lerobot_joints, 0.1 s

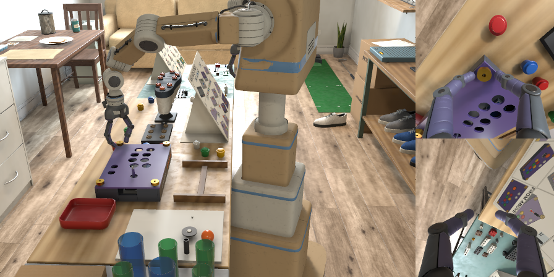R joints 103 68 -118 138 -76 -9 114, 238 -369 162, 0 0 -100, 72 69 0, 36, tips 0 -27 146, 0 26 147. L joints 90 13 -137 54 -49 25 -154, 494 280 74, 0 0 -100, -43 -90 0, 33, tips 0 25 146, 0 -25 147. Torso joints 591. Base. Camera -314 1497 749, 32 -84 -43, -94 -35 -2
{"right_j1.pos": 103.0, "right_j2.pos": 68.4, "right_j3.pos": -117.6, "right_j4.pos": 138.3, "right_j5.pos": -75.9, "right_j6.pos": -8.7, "right_j7.pos": 113.9, "right_grip.pos": 29, "right_thumb_x.pos": 0.0, "right_thumb_y.pos": -27.0, "right_thumb_z.pos": 146.2, "right_index_x.pos": 0.0, "right_index_y.pos": 26.1, "right_index_z.pos": 146.9, "left_j1.pos": 89.9, "left_j2.pos": 13.1, "left_j3.pos": -136.7, "left_j4.pos": 54.1, "left_j5.pos": -48.7, "left_j6.pos": 24.5, "left_j7.pos": -154.4, "left_grip.pos": 26, "left_thumb_x.pos": 0.0, "left_thumb_y.pos": 25.0, "left_thumb_z.pos": 145.6, "left_index_x.pos": 0.0, "left_index_y.pos": -24.8, "left_index_z.pos": 146.8, "t1.pos": 590.7, "forward.pos": 0.0, "left.pos": 0.0, "turn_left.pos": 0.0}

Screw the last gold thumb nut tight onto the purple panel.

{"right_j1.pos": 103.0, "right_j2.pos": 68.4, "right_j3.pos": -117.6, "right_j4.pos": 138.3, "right_j5.pos": -75.9, "right_j6.pos": -8.7, "right_j7.pos": 113.9, "right_grip.pos": 29, "right_thumb_x.pos": 0.0, "right_thumb_y.pos": -27.0, "right_thumb_z.pos": 146.3, "right_index_x.pos": 0.0, "right_index_y.pos": 26.0, "right_index_z.pos": 147.0, "left_j1.pos": 88.4, "left_j2.pos": 13.6, "left_j3.pos": -132.0, "left_j4.pos": 51.9, "left_j5.pos": -52.8, "left_j6.pos": 22.7, "left_j7.pos": -141.6, "left_grip.pos": 26, "left_thumb_x.pos": 0.0, "left_thumb_y.pos": 24.6, "left_thumb_z.pos": 145.6, "left_index_x.pos": 0.0, "left_index_y.pos": -24.4, "left_index_z.pos": 146.8, "t1.pos": 590.7, "forward.pos": 0.0, "left.pos": 0.0, "turn_left.pos": 0.0}
